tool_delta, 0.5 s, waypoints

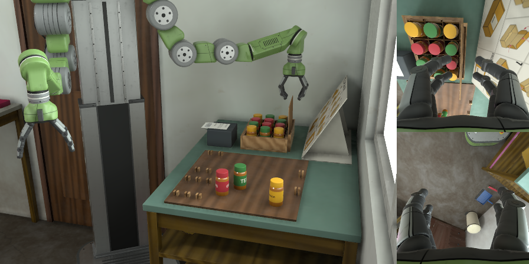R -467 481 1229, 0 100 0, 95 0 30, 126, tips 18 -74 147, 18 74 147, -18 74 147, -18 -74 147. L 399 494 1843, 0 100 2, 96 0 -26, 43, tips 18 30 146, 18 -29 147, -18 -30 146, -18 30 146. Base. Camera 1502, -1 33 94, 100 2 0

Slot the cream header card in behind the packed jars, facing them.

R500500500500500500500 L504424484500500500506t500502500i500496500m500497500r500503500 B500500500
